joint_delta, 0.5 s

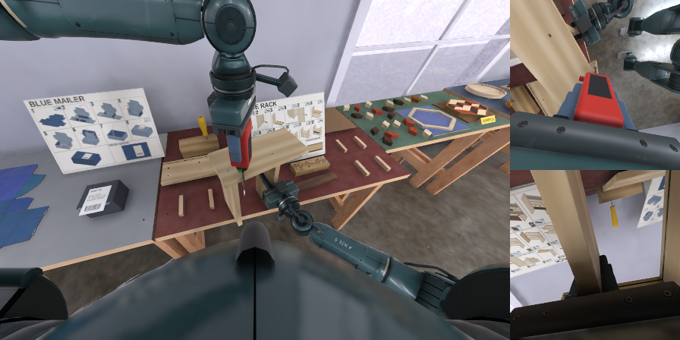R joints 15 30 -57 100 -77 -27 108, 498 -36 937, 88 47 1, -47 88 2, 16. L joints 119 21 -102 105 117 -83 156, 384 33 1158, -1 0 -100, -98 22 1, 42. Torso joints 478. Base. Head 0 49. Camera 107 0 1403, 66 0 -75, 0 -100 0

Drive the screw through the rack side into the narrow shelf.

R497499501497487501523484 L500503500498498498496490 B500500500 E500500
